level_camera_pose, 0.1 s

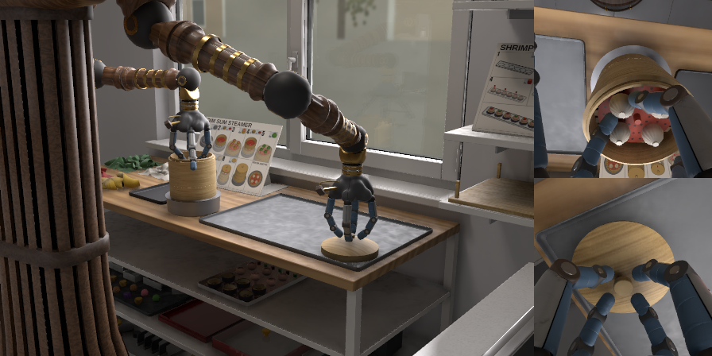R 244 605 1718, 0 100 0, 31 0 95, 41, tips 0 -31 179, 31 0 179, 0 30 179, -30 0 179. L -270 470 2121, -1 100 4, -99 0 -17, 28, tips 0 24 179, 136 0 166, 0 -24 179, -135 0 167. Base. Camera 670, 0 25 97, 100 0 0
R561651680500600500531500595041t500500500i500500500m500500500r500500500 L432618780499600504401500483028t500500500i500500500m500500500r500500500 B500500500

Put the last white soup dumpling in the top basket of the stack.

R561653680500600500530500595041 L432619780499600504401500483013t500497498m500504498r495500496
